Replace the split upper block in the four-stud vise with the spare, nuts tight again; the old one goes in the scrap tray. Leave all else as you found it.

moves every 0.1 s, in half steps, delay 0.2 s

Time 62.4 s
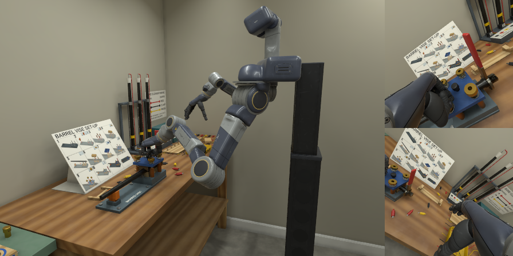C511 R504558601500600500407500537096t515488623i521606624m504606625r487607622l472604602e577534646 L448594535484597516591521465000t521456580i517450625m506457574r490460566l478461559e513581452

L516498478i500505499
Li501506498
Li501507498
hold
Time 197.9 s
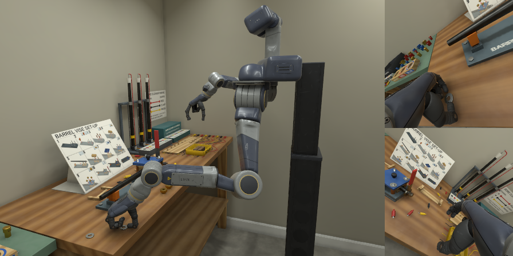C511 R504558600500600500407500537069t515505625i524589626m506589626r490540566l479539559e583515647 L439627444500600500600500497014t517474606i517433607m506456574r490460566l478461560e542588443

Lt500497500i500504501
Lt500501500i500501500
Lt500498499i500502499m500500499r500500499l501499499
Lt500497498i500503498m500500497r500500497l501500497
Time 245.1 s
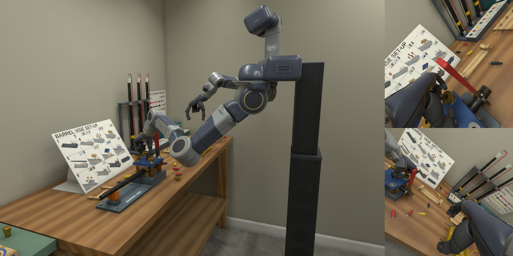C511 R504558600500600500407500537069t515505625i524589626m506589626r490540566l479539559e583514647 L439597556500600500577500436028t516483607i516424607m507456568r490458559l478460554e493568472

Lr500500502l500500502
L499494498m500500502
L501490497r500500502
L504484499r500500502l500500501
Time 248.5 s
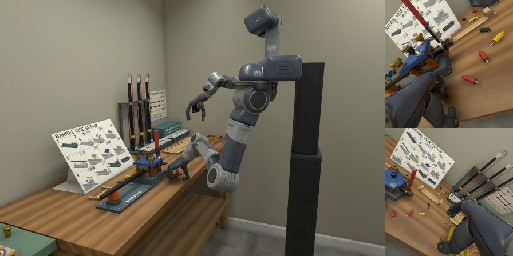C511 R504558600500600500407500537069t515505625i524589626m506589626r490540566l479539559e583515647 L480626543500600500598500483028t516483607i516424608m507456574r490459566l479461560e526590463

Li501505500
Li501505500
Lt500501500i500505500
Lt500504500i500505500
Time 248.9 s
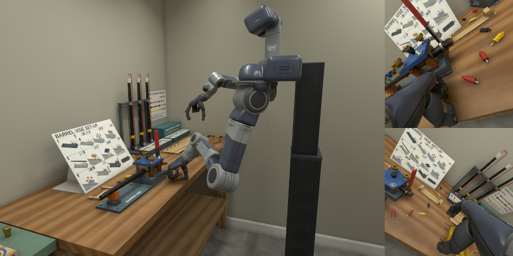C511 R504558600500600500407500537069t515505625i524589626m506589626r490540566l479539559e583515647 L480626543500600500598500483019t516477606i517430608m507456574r490459566l479461560e526590463

Lt500501500i500501500
Lt501495499i501503498m500500499r500500499l500500499
Lt501489498i501507497m500500497r500500497l500500497
Lt501488497i502509496l501500497
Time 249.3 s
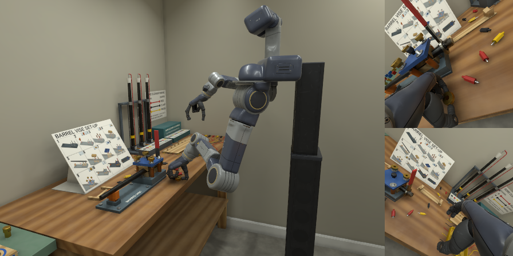C511 R504558600500600500407500537069t515505625i524589626m506589626r490540566l479539559e583515647 L479626543500600500598500483019t516479606i517435608m507456574r490459566l479461560e526590463

Lm500500497r500500497
L501496497t501489497i502511496m500500497r500500497l501499497
L499488498m500500497
L499466498m500500497r500500497l500500498e478492503
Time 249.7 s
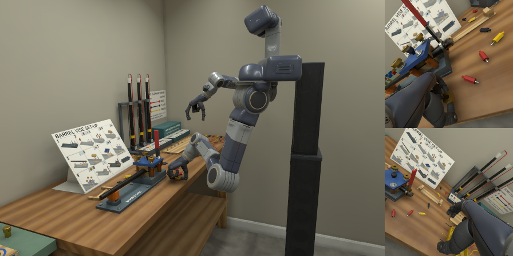C511 R504558600500600500407500537069t515505625i524589626m506589626r490540566l479539559e583515647 L480626543500600500598500483014t517475606i518435607m507456571r490460563l479461557e526590463

L502436499m500500497r499500497l500500498e462486506
L502410499e450480514
L500394500i502512495m500500497r500499498l500499498e440472523
L494388500e430464530
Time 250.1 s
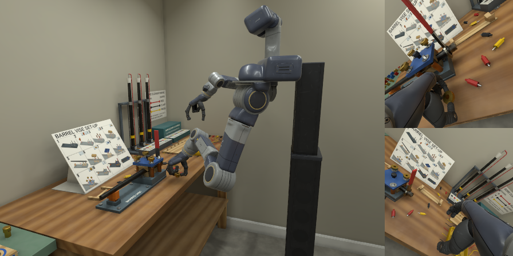C511 R504558600500600500407500537069t515505625i524589626m506589626r490540566l479539559e583515647 L479619543500600500598500483014t517474607i518435608m507456567r490460559l479461554e522589463

L484388503e425456536
L459412509500498500500m500499498r499499499l500499499e432452536
L426452517500494500500e444454528
L412484519500492500500e459464521
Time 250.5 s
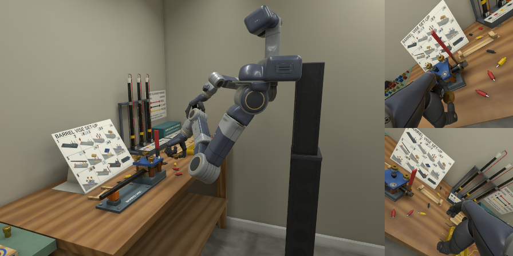C511 R504558600500600500407500537069t515505625i524589626m506589626r490540566l479539559e583515647 L477595543500600500598500483014t517474607i518435608m507456564r490459557l479460552e508582470

L417500518500494500500i501511495r500499499l500499499e471474515
L443514512e486488509
L474526504501498502500e502502499
L494530500
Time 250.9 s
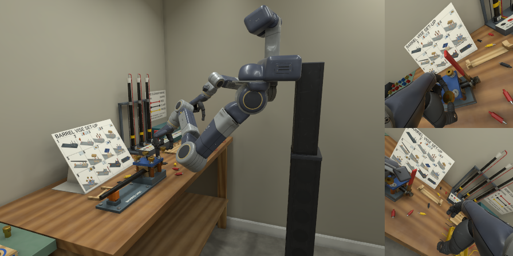C511 R503558600500600500407500537069t515505625i524589626m506589626r490540566l479539559e583514647 L460589548501600499599499487014t517474607i518435608m507455563r490458556l478459551e498573475

L499522496
L501514497
L501510497
L501508497
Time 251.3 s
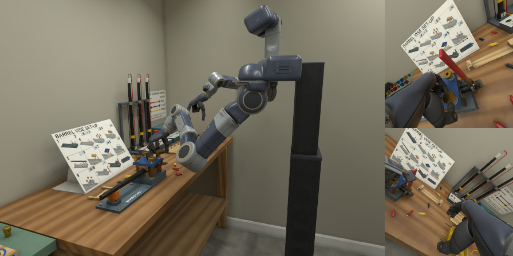C511 R504557600500600500407500537069t515505625i524589626m506589626r490540566l479539559e583514647 L457594549500600499599500488014t517474607i517435608m507455563r490457556l478458551e499574475

L501506497
L501504497500512500500
L502502499502534499500
L500502500500550500500
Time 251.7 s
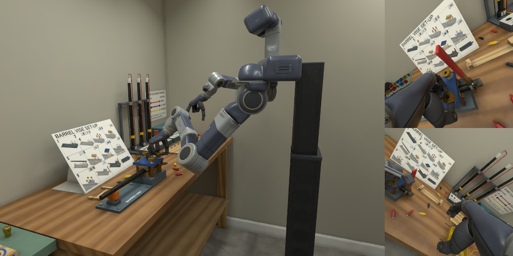C511 R504558600500600500407500537069t515505625i524589626m506589626r490540566l479539559e583514647 L457597548500600499599500488014t517474607i517435608m507455563r490457556l478458551e500575474

L500502500500556500500e502498460
L500502500500556500500
L500500500500556500500
L500500500502542499500
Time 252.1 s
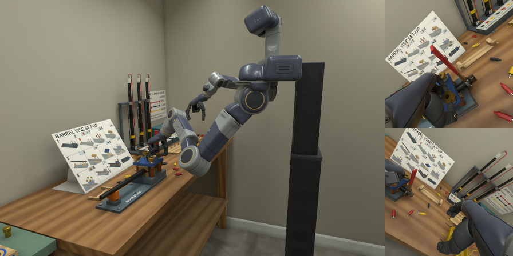C511 R504557600500600500407500537069t515505625i524589626m506589626r490540566l479539559e583515647 L456597549500600500590500457014t518474607i517435608m507455563r490457556l478458551e501576467

L502500499502520499500
hold
Lt499491496
hold
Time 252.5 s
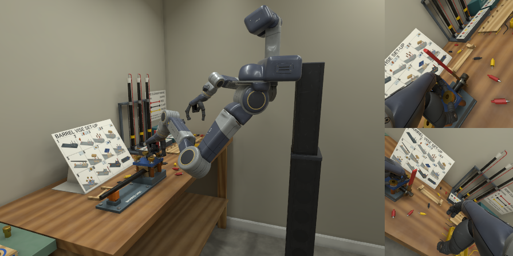C511 R504557600500600500407500537069t515505625i524589626m506589626r490540566l479539559e583515647 L456597549500600500573500432014t518474607i517435608m507455563r490457556l478458551e501575463

Lt499495498i501506498
Lt501500500i500501500
L502498499t501502500i500499500
Lt500503500i500498500
